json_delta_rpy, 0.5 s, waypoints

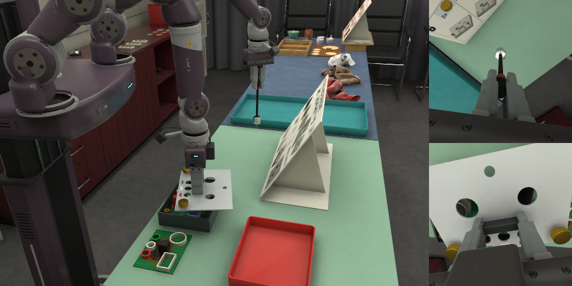R 369 -92 912, 0 -1 -100, 15 -99 1, 47. L 496 358 1037, 0 0 -100, -89 -45 0, 13. Base. Camera 558 -917 1451, -15 88 -45, 99 15 -3

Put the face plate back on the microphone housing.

{"right": {"position": {"x": -38.9, "y": 43.5, "z": -25.0}, "rotation": {"roll": -0.2, "pitch": -0.1, "yaw": -14.8}, "grip": 0.39}, "left": {"position": {"x": -0.2, "y": -0.2, "z": 0.4}, "rotation": {"roll": 0.0, "pitch": -0.1, "yaw": -0.1}, "grip": 0.00}, "base": {"forward": 0.1, "left": -0.1, "turn_left": 0.0}}
